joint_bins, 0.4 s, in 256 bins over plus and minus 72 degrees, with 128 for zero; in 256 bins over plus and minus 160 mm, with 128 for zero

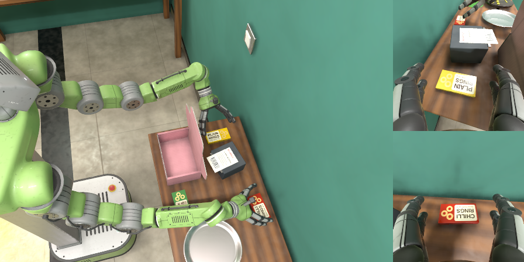R joints 15 20 25 67 39 -69 87, 777 -302 861, 83 8 -55, 10 -100 0, 126, tips 18 -74 147, 18 74 147, -18 74 147, -18 -74 147. L joints 7 47 8 47 90 -113 50, 715 76 863, 18 -78 -60, -97 -23 0, 126, tips 18 74 147, 18 -74 146, -18 -74 147, -18 74 147. Torso joints 586. Base. Camera 387 -564 2104, 16 45 -88, 97 -25 5

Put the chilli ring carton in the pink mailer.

127 133 121 120 126 141 120 248 128 132 129 128 122 129 128 122 129 128 134 129 128 128 128 128 128 128 128 255 128 128 128 128 128 128 128 128 128 128 128 128 128 128 128 128
